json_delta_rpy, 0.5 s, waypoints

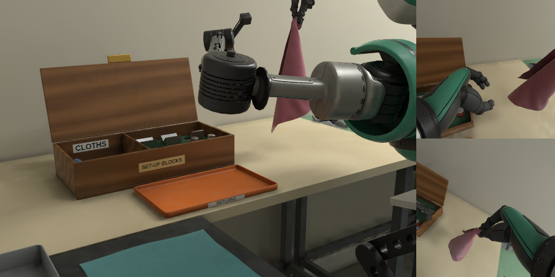R 554 -21 398, 0 18 -98, 100 0 0, 0, tips 15 41 126, 24 49 125, 8 51 126, -10 43 56, -22 42 51. L 549 191 223, 1 -66 -75, -100 -1 -1, 35, tips 15 -22 124, 23 -72 126, 6 -73 125, -10 -40 66, -21 -39 60. Base. Camera -514 946 434, 82 -50 -27, -52 -85 -1

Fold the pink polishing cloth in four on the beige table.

{"right": {"position": {"x": 0.1, "y": 0.4, "z": -0.3}, "thumb": {"thumb_x": 1.9, "thumb_y": 22.7, "thumb_z": -8.1}, "index": {"index_x": -3.5, "index_y": -9.6, "index_z": -3.9}, "middle": {"middle_x": -2.7, "middle_y": -9.7, "middle_z": -5.3}, "ring": {"ring_x": 0.0, "ring_y": -0.1, "ring_z": 0.0}, "little": {"little_x": 0.6, "little_y": -0.7, "little_z": 0.3}}, "left": {"position": {"x": 21.0, "y": -45.1, "z": -5.7}, "rotation": {"roll": -10.7, "pitch": 0.0, "yaw": -0.1}, "thumb": {"thumb_x": 0.0, "thumb_y": 0.6, "thumb_z": 0.0}, "index": {"index_x": 1.0, "index_y": 0.3, "index_z": 0.0}, "middle": {"middle_x": 1.0, "middle_y": 0.1, "middle_z": 0.0}, "ring": {"ring_x": 0.0, "ring_y": 0.1, "ring_z": -0.1}, "little": {"little_x": 0.0, "little_y": 1.0, "little_z": -0.1}}}
